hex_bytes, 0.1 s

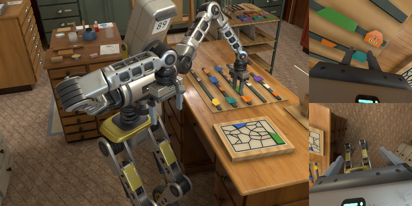R 13 579 841, 0 100 0, -73 0 -68, 110. L 419 860 1456, 0 100 -1, 45 0 -89, 41. Base. Camera 931, -3 54 84, 100 5 0

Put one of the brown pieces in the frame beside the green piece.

80080080080080080000080269A80280A80463FA00800800800
